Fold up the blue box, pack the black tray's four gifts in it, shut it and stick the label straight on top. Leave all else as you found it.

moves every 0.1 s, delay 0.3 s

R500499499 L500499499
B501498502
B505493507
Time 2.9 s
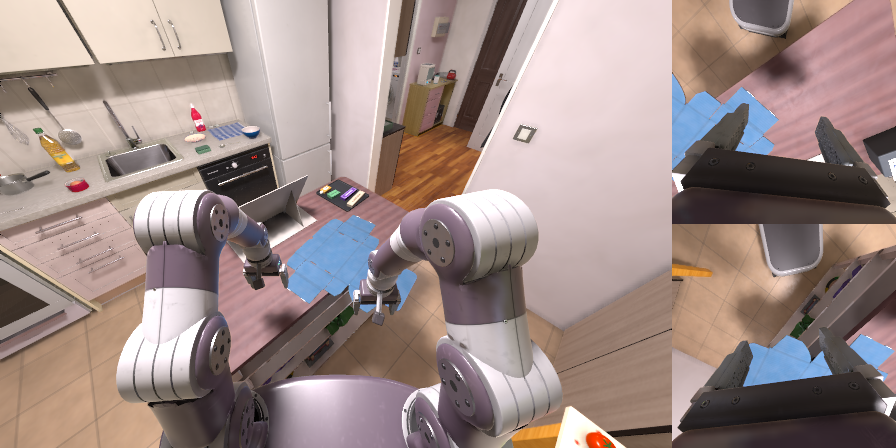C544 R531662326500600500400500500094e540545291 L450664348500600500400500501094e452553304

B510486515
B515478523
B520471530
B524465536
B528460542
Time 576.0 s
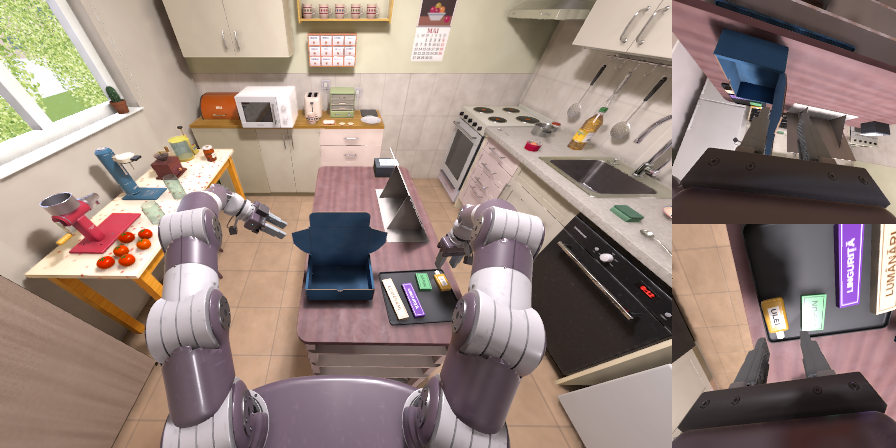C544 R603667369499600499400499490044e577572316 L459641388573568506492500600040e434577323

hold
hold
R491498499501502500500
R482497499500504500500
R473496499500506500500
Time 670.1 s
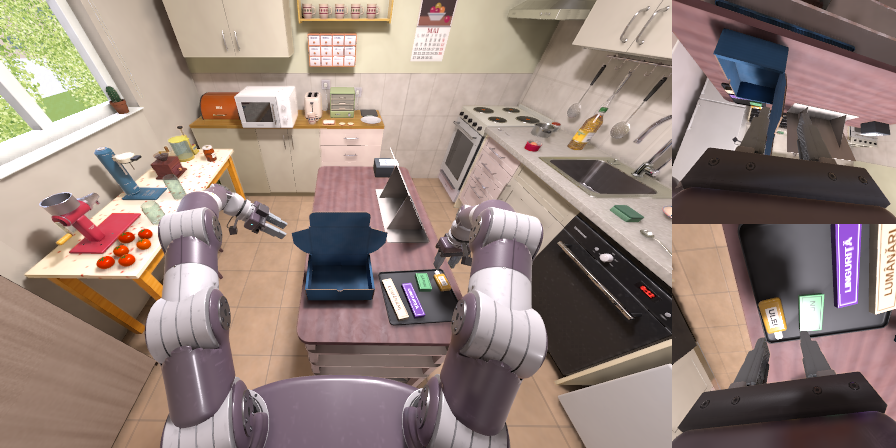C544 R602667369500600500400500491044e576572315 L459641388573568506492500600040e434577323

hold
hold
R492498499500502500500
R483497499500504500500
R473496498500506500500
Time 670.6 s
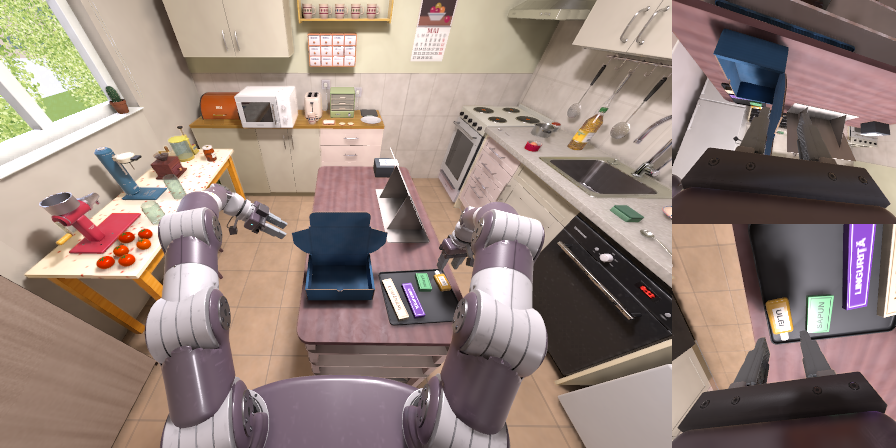C544 R604669368500600500401500489044e578574316 L459641388573568506492500600040e434577323

R468495498500508500500
R471496498500507500500
R478497498500505500500
R488501498500503500500
R496505499
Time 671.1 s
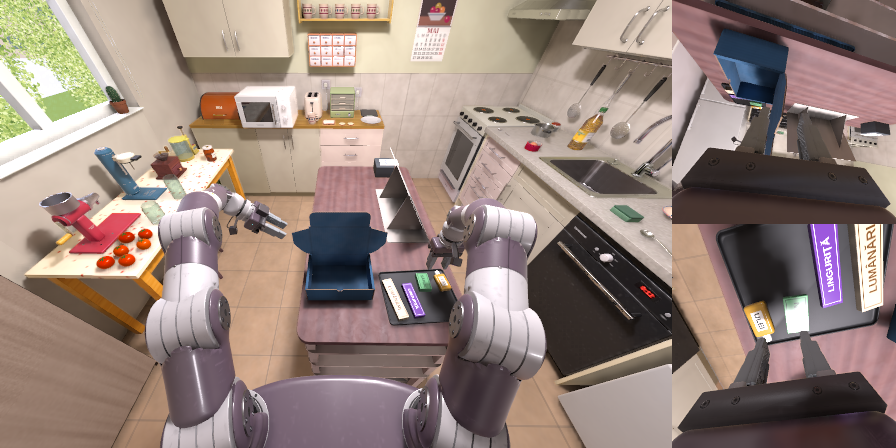C544 R593667369500600500400500499044e572570315 L459641388573568506492500600040e434577323

R500505499
R500502499500500501500
hold
hold
R508497499500498500500
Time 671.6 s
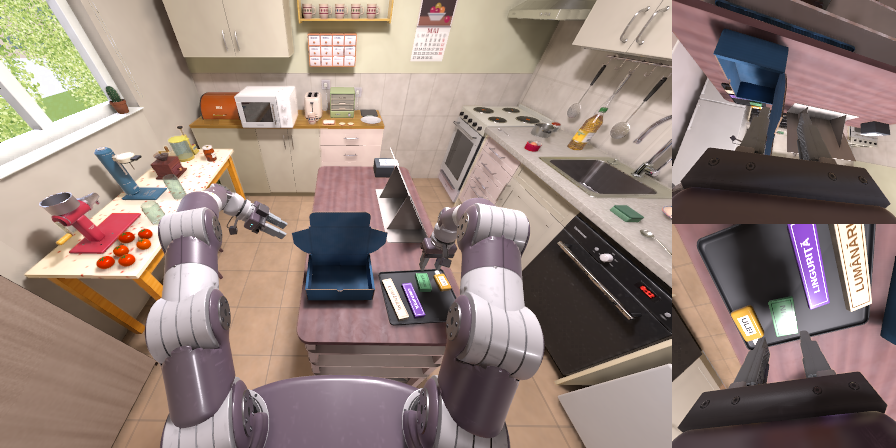C544 R588669368500600500400500503044e569570315 L459641388573568506492500600040e434577323

R517497499500496500500
R525496500500494500500
R530495500500492500500
R528495500501493500500
R521497499501494499500
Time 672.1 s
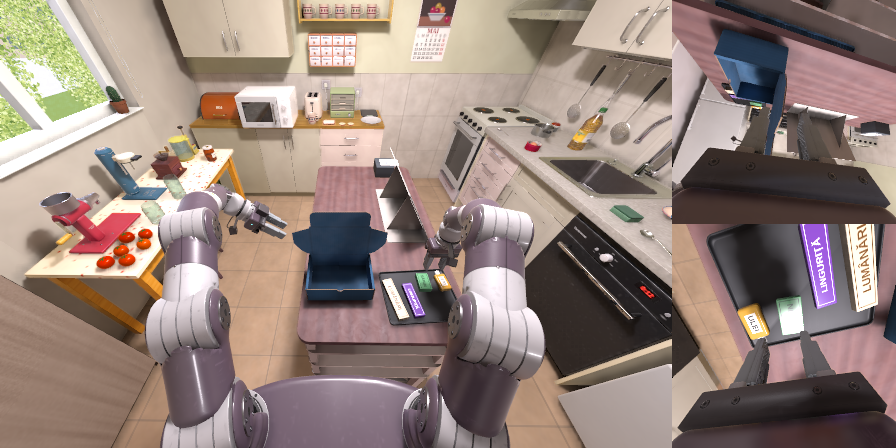C544 R593668368500600500400500499044e571570315 L459641388573568506492500600040e434577323

R512502499500497499500
R504505499
R500504499
hold
hold
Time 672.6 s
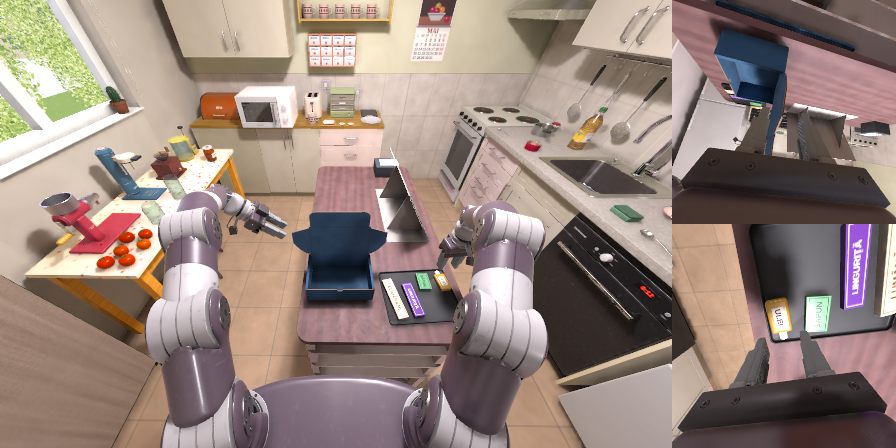C544 R604668369500600500401500489044e577573316 L459641388573568506492500600040e434577323

hold
R492498499500502500500
R483497499500504500500
R473496499500506500500
R468495499500507500500
R471495499500507500500
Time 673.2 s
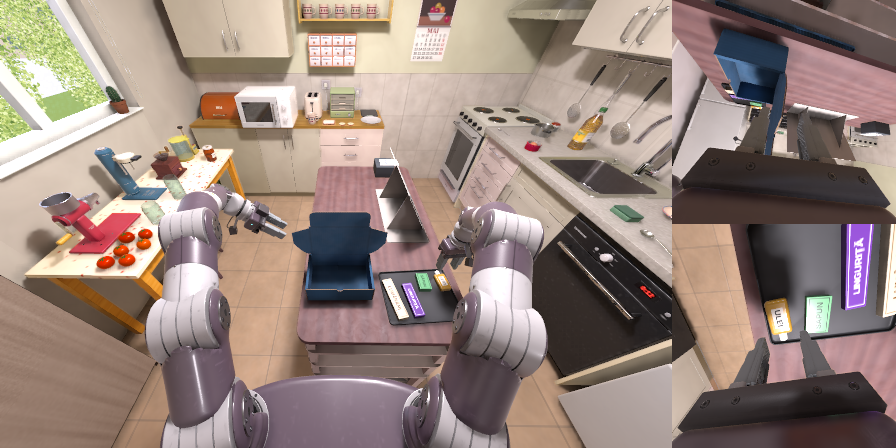C544 R603669368500600500400500491044e577573316 L459641388573568506492500600040e434577323

R478496499500506500500
R488501499
R496506499500501501500
R500505499
hold
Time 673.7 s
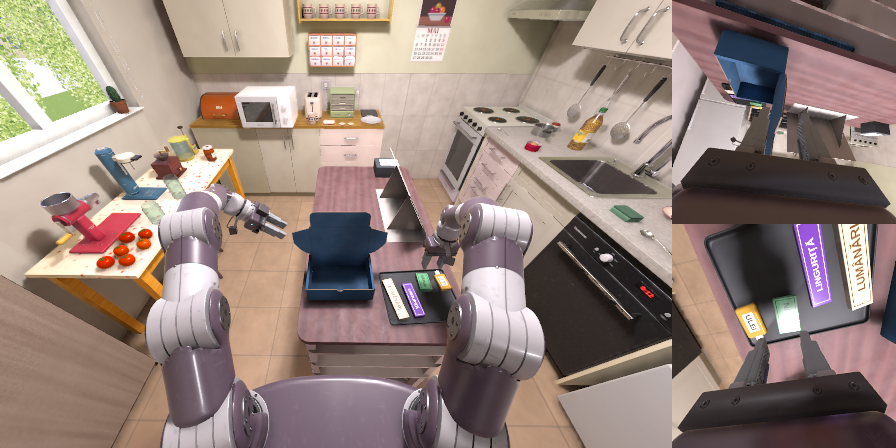C544 R589667369501600500400501502044e570569315 L459641388573568506492500600040e435577323

hold
hold
R508498499500498500500
R517497499501496500500
R526496499501494500500
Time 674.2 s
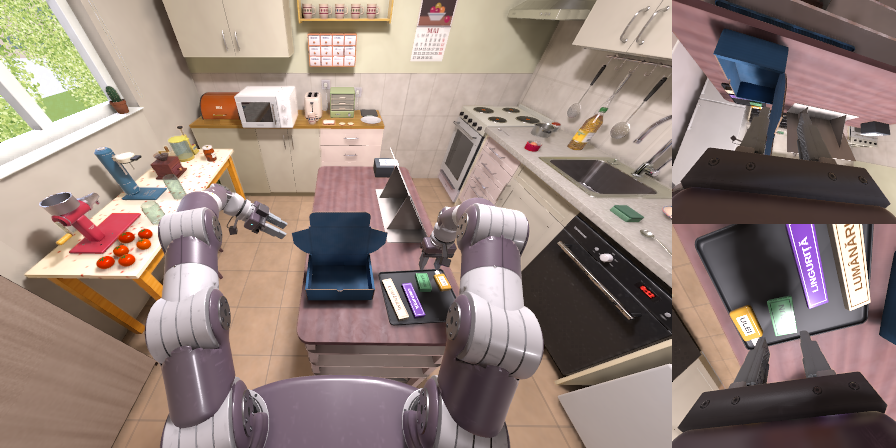C544 R588669369500600500400500503044e569570316 L459641388573568506492500600040e434577323

R531496499501493499500
R529496499501493499500
R523497499501494499500
R513501499
R504505499
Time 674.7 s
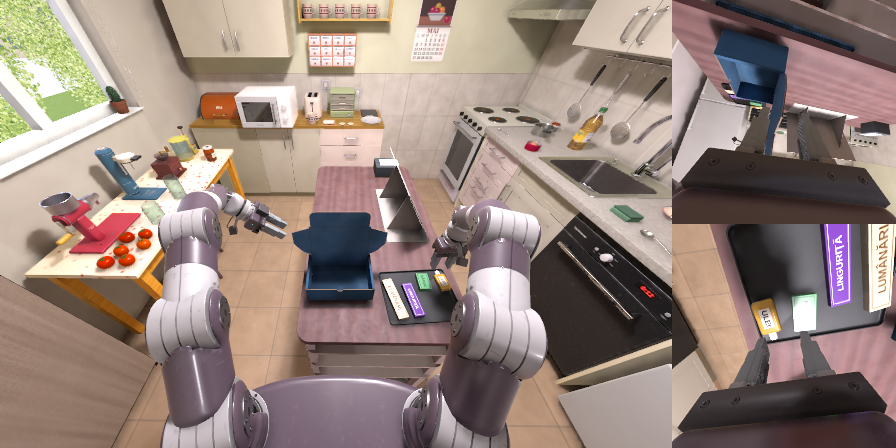C544 R600667369500600501400500494044e574571315 L459641388573568506492500600040e434577323

R500504499
R499501499
hold
hold
R492498499500502500500
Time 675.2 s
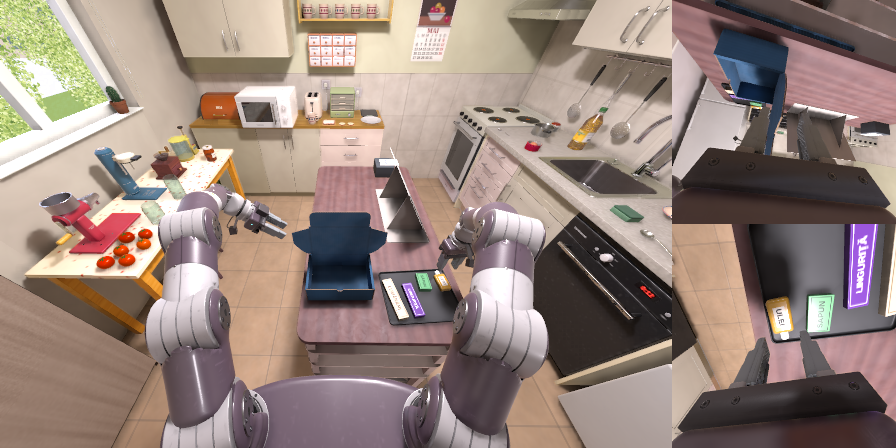C544 R604669369501600501401501490044e578573315 L459641388573568506492500600040e434577323

R482497499500504500500
R473496499499506500500
R468495499499507501500
R470495499499506501500
R477497499499505501500
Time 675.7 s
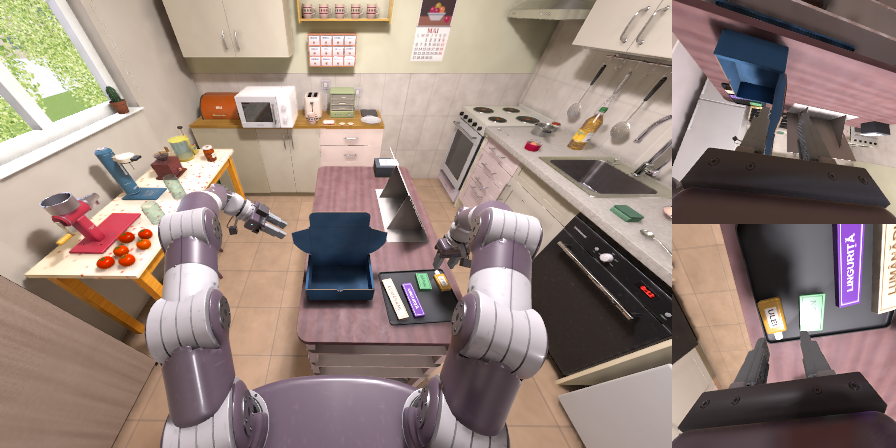C544 R599668369501600501400501494044e575572315 L459641388573568506492500600040e434577323

R487502499
R496506499
hold
hold
hold
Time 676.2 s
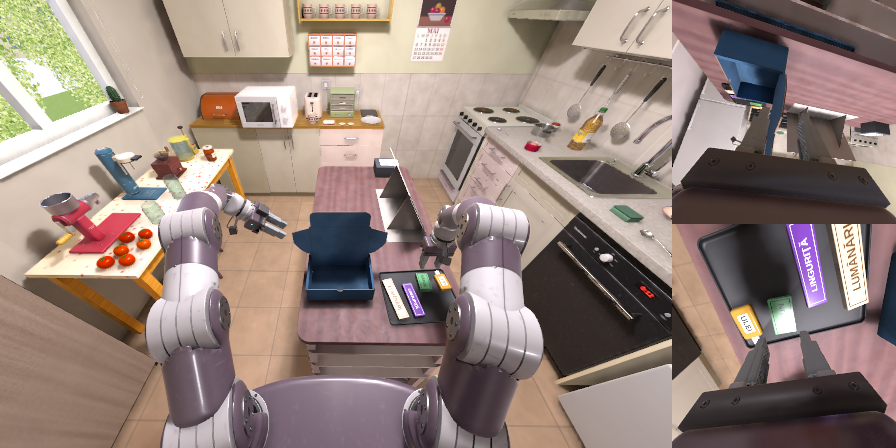C544 R588668369500600499400500502044e569569316 L459641388573568506492500600040e435577323

hold
R508498499501499500500
R517497499501496500500
R527496499501494499500
R532496498501493499500
R529496498501493499500
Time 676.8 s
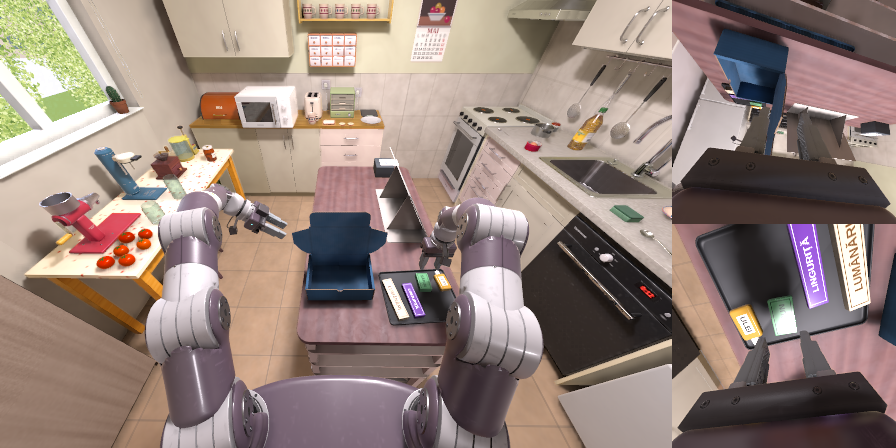C544 R589669369500600500400500502044e570570316 L459641388573568506492500600040e434577323

R523497499501494500500
R513501500
R503506499
R500504499500500499500
hold
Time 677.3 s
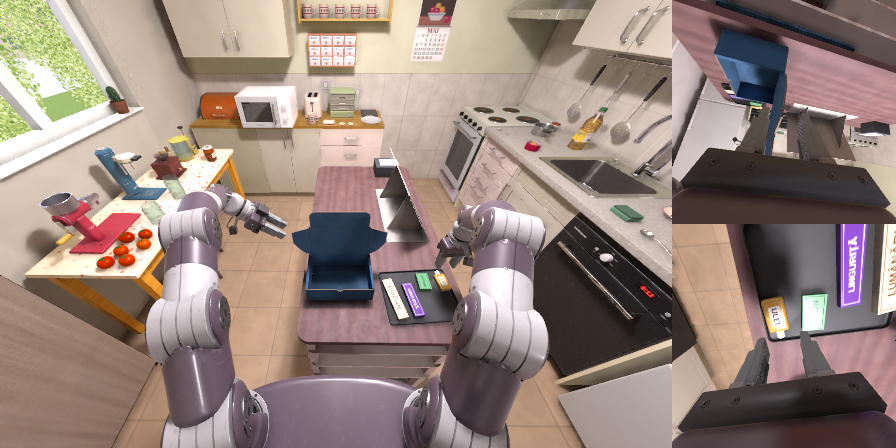C544 R603667369500600502401500490044e577572315 L459641388573568506492500600040e434577323

hold
R491498498500502500500
R482497498500504500500
R473496499499506500500
R469495498499508501500
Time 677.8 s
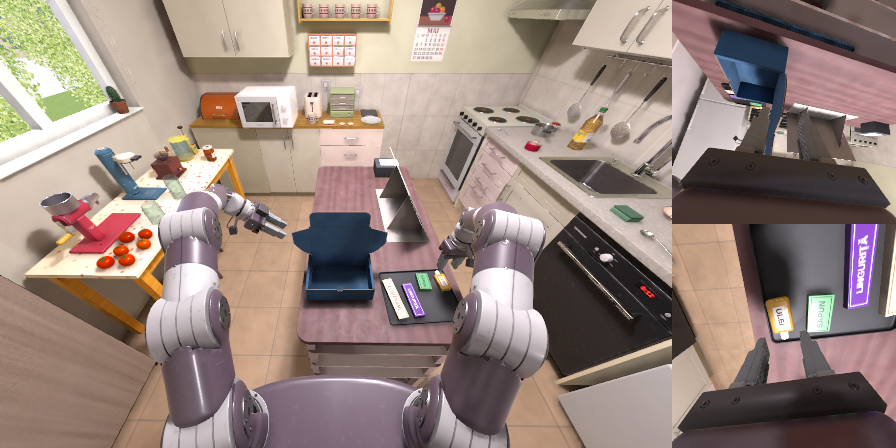C544 R604669369501600501401501489044e578573315 L459641388573568506492500600040e434577323

R471495498499507501500
R477497498499505501500
R487501499
R496505499500501500500
R500505499
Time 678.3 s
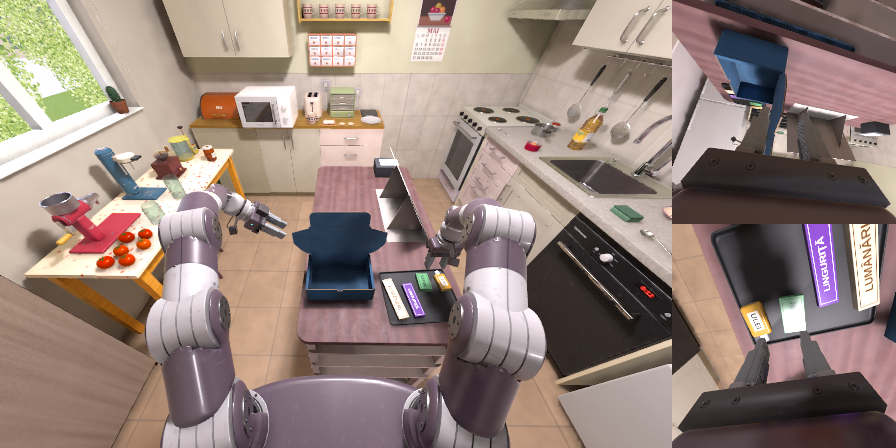C544 R591667369500600500400500500044e571569315 L459641388573568506492500600040e434577323

hold
hold
hold
R508498499500498500500
R517497499501496500500
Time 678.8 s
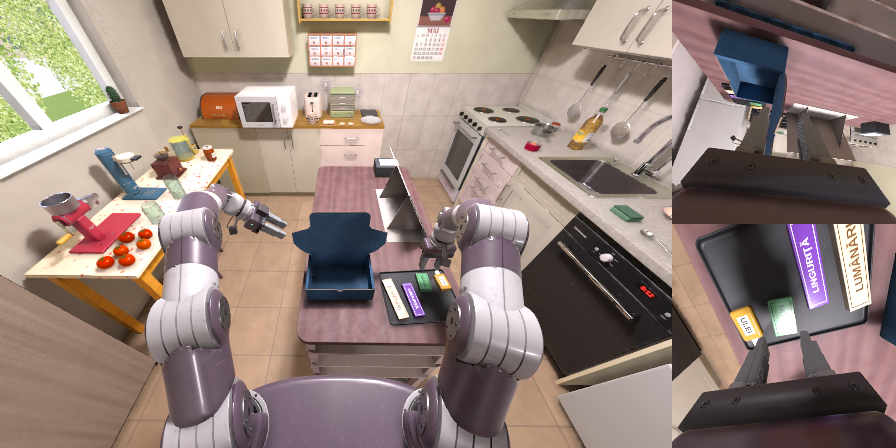C544 R588669369500600500400500503044e569570316 L459641388573568506492500600040e434577323

R526496500501494500500
R531495500501493500500
R529495500501493499500
R522497499501494499500
R512501499
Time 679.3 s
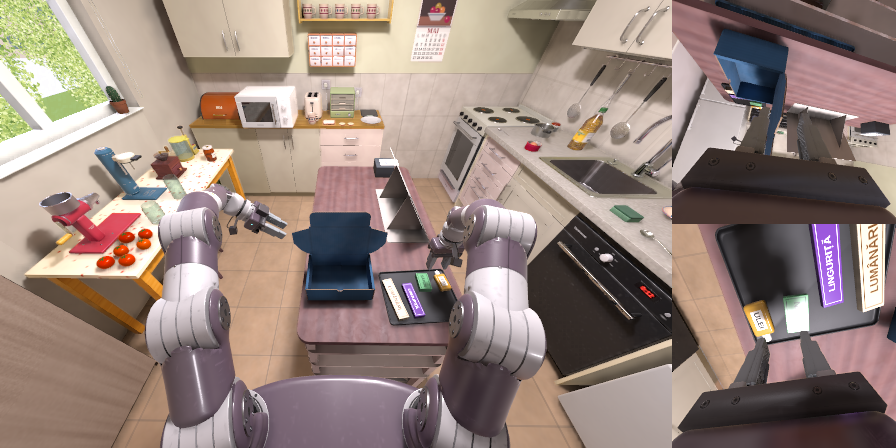C544 R596668369500600500400500496044e573571315 L459641388573568506492500600040e434577323

R503505499
R500504499
hold
hold
hold
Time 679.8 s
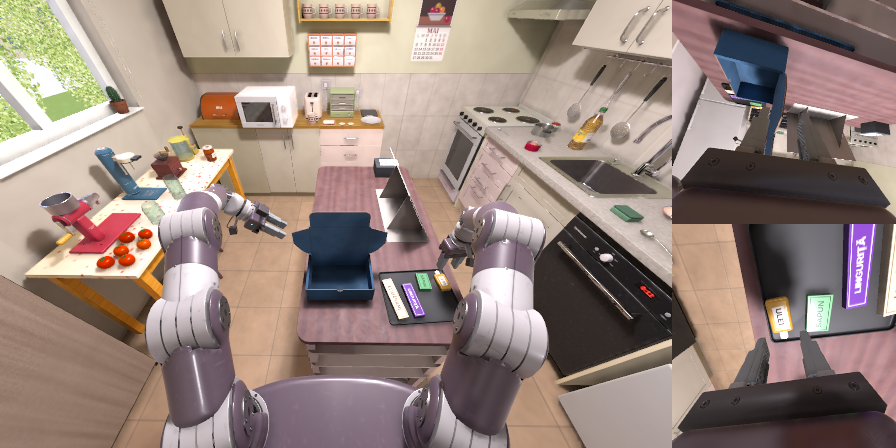C544 R604669369500600501401500489044e577573315 L459641388573568506492500600040e434577323

R492498499500502500500
R483497499500504500500
R473496499499506500500
R468495499499507501500
R471495499499507501500
R478497498499506501500
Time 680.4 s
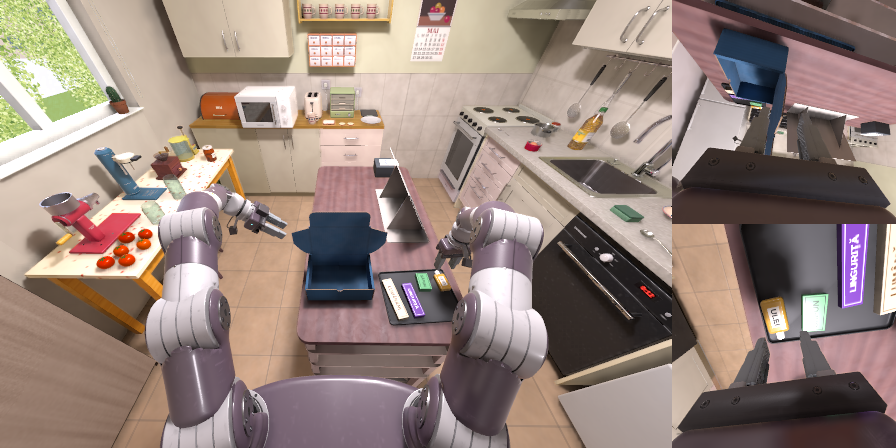C544 R601668369501600501400501492044e575572315 L459641388573568506492500600040e434577323

R488502498
R496506499
hold
R500501499
hold
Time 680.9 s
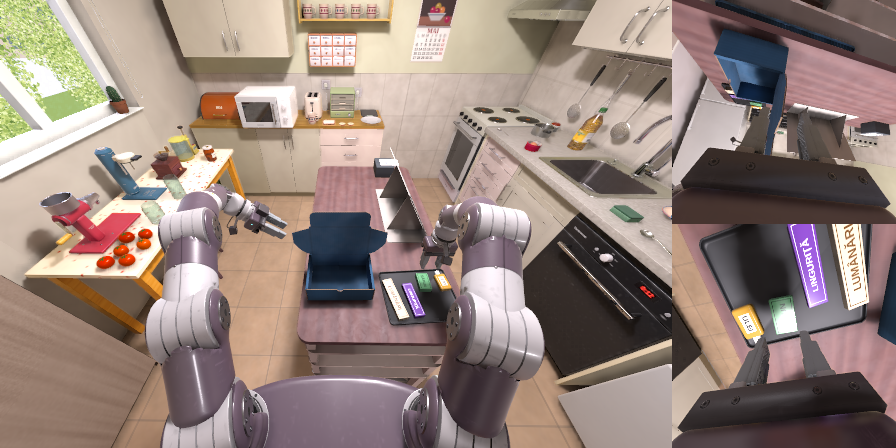C544 R588667369500600500400500503044e569569315 L459641388573568506492500600040e435577323

hold
R508498499500498500500
R517497499500496500500
R526496499501494500500
R531495499500493500500
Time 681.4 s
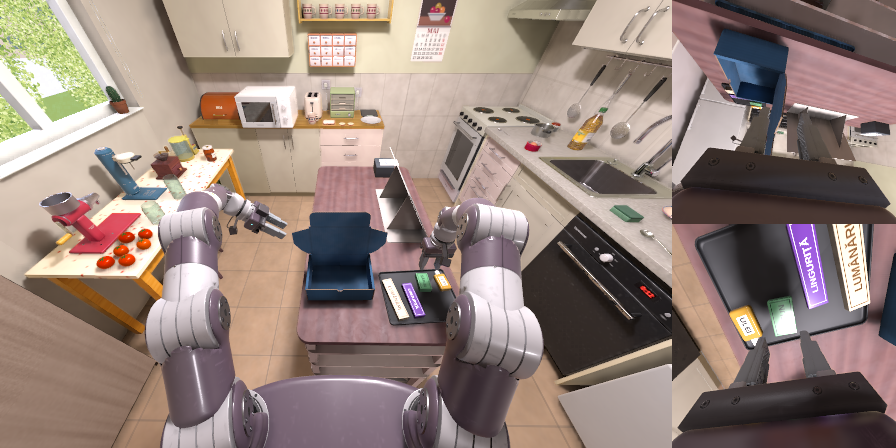C544 R588669369500600499400500502044e569570316 L459641388573568506492500600040e434577323

R529495499500493500500
R522497499500495499500
R512502499500497499500
R504505499
R500504499
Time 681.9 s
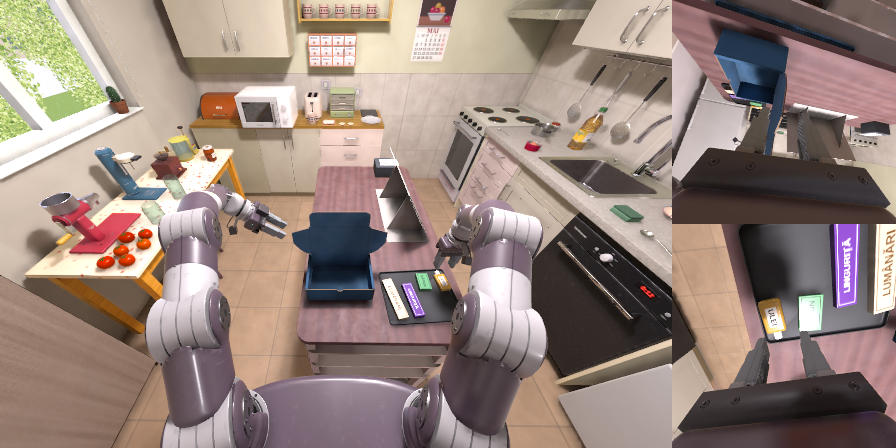C544 R602667369499600500400499491044e576572315 L459641388573568506492500600040e434577323

hold
hold
hold
R491498499501502500500
R482497499501504500500
R474496499500506500500
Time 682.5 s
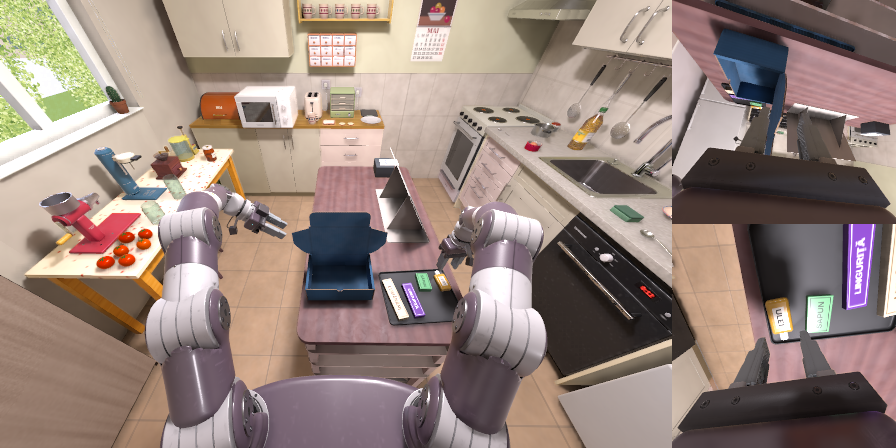C544 R604669369500600499401500489044e578574316 L459641388573568506492500600040e434577323

R469495499499508500500
R471496499500507500500
R477497499500505500500
R487501499500503501500
R496506499
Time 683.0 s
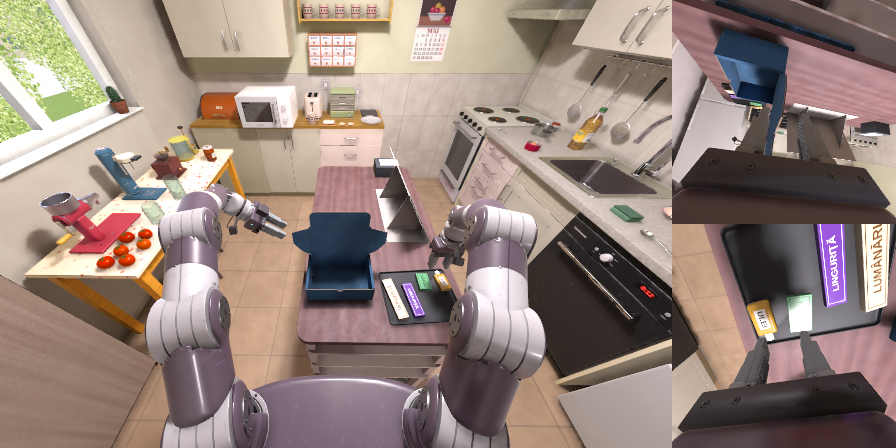C544 R594668369500600500400500498044e572571316 L459641388573568506492500600040e434577323

R500505499
hold
hold
hold
R508498498500498500500
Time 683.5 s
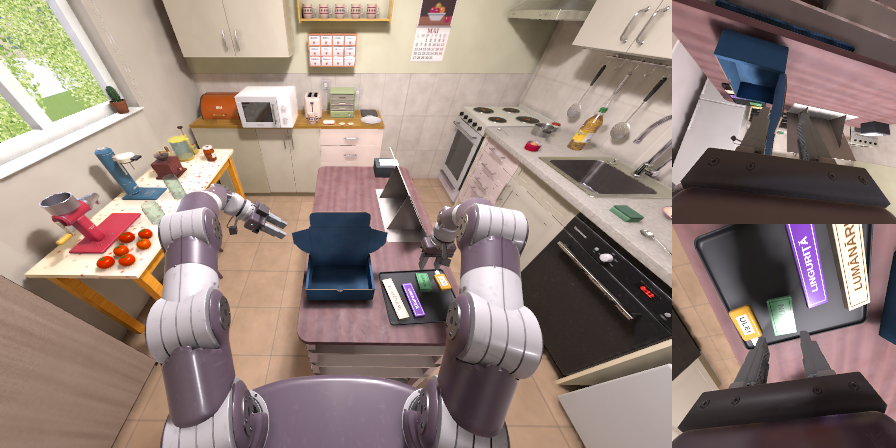C544 R588669369500600500400500503044e569570316 L459641388573568506492500600040e434577323

R517497499501496499500
R527496499501494499500
R531496499501493500500
R529496498501493500500
R523497498501494499500
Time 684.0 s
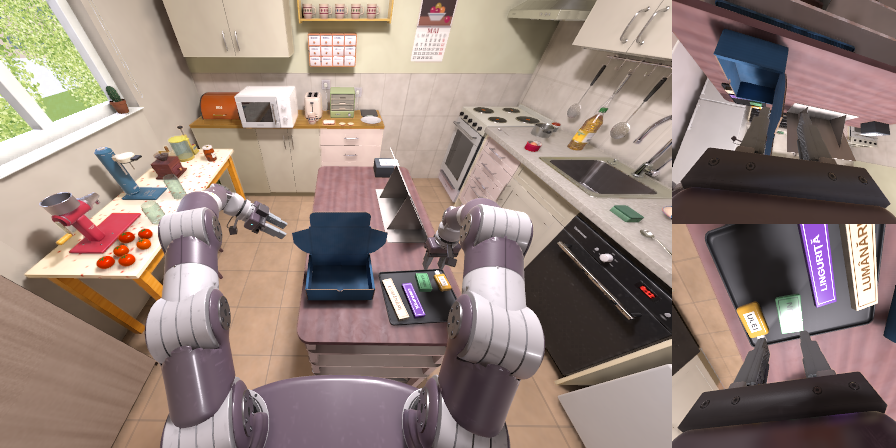C544 R593668369500600500400500499044e571570316 L459641388573568506492500600040e434577323

R512501499
R503505499
R500504499
hold
hold
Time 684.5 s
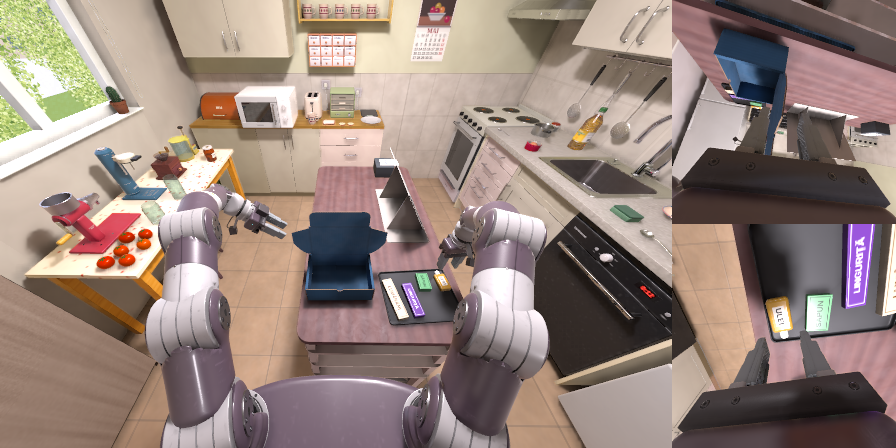C544 R604668369500600501401501489044e577572315 L459641388573568506492500600040e434577323

hold
R492498499500502500500
R482497499499504500500
R473496499499506500500
R469495499499507501500
R471495499499507501500
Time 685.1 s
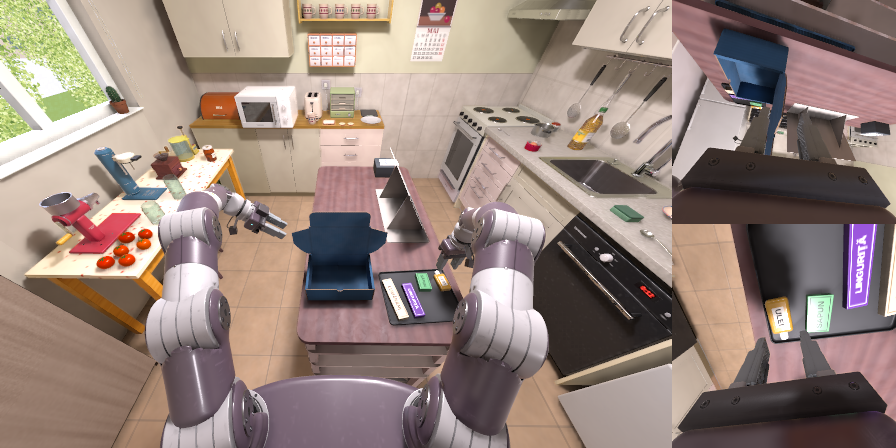C544 R603669369501600501400501491044e577573315 L459641388573568506492500600040e434577323

R477497499500506501500
R487501499
R496505498
R500505499
hold
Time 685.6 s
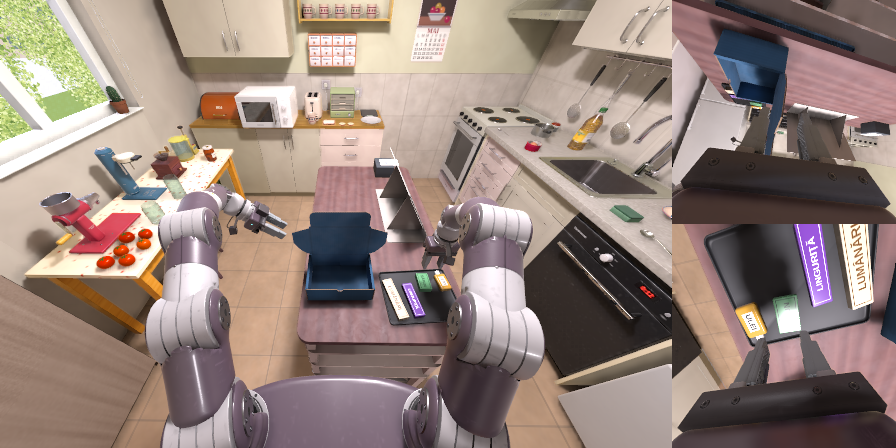C544 R589667369500600500400500502044e570569315 L459641388573568506492500600040e434577323

hold
hold
R508497498500498500500
R517497498500496500500
R526496499501494499500
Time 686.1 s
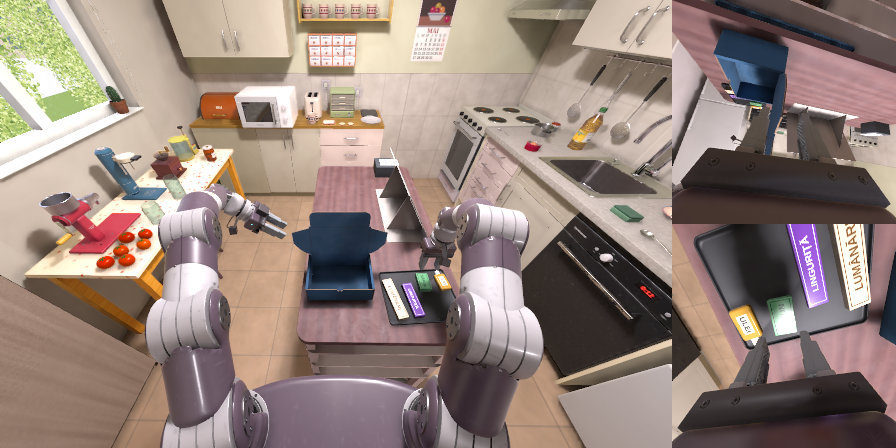C544 R588669369500600500400500503044e569570316 L459641388573568506492500600040e434577323

R531495499501492499500
R529495499501493499500
R523497499501495500500
R512501499500497500500
R503506499
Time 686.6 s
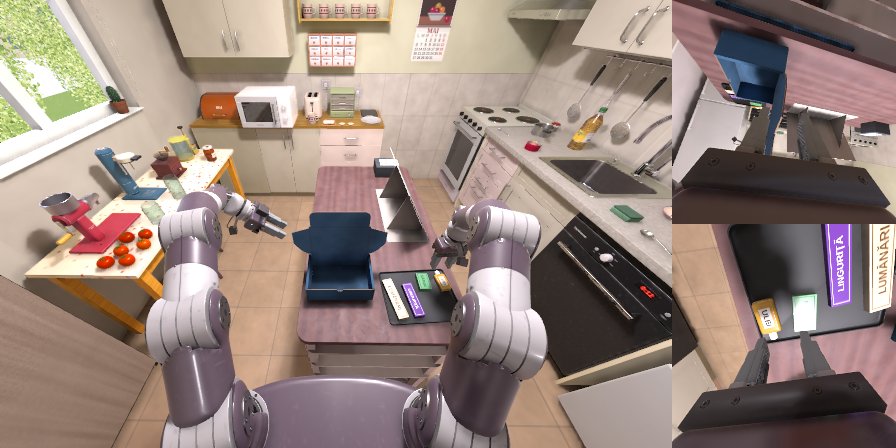C544 R600667369500600501400500493044e574571315 L459641388573568506492500600040e434577323

hold
hold
hold
R492498498500502500500
R483498499500504500500
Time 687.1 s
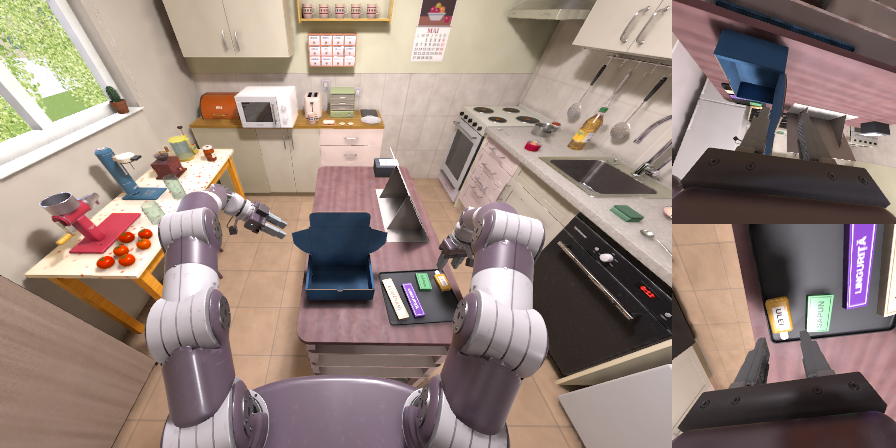C544 R604669369500600501401500489044e578573315 L459641388573568506492500600040e434577323

R473496499500506500500
R468495499499508500500
R471495499499507500500
R477497499499505501500
R487502499500503501500
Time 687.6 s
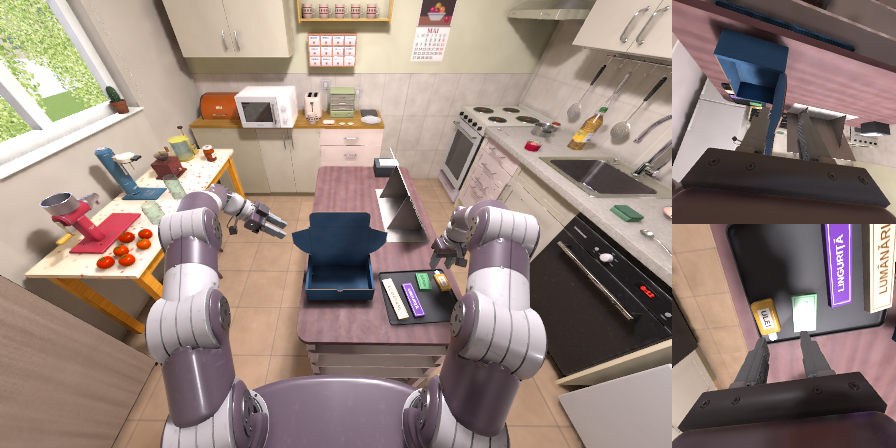C544 R596668369501600501400501496044e574571315 L459641388573568506492500600040e434577323

R496506499
R500505499
hold
hold
hold
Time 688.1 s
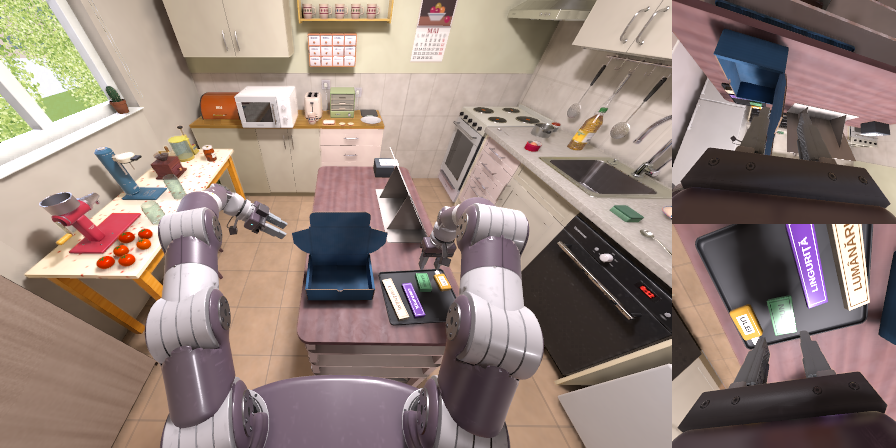C544 R588669369500600500400500503044e569570316 L459641388573568506492500600040e434577323

R508498498500498500500
R517497498500496500500
R527496499500494500500
R531495499500492500500
R529495499500493500500
R523497498500495500500
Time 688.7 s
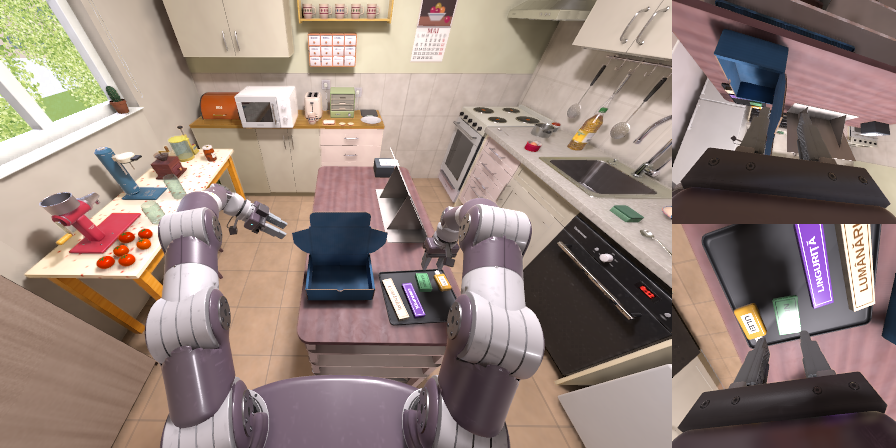C544 R591668369500600500400500500044e571570316 L459641388573568506492500600040e435577323

R512502498500497500500
R503505499
R500504499
hold
hold
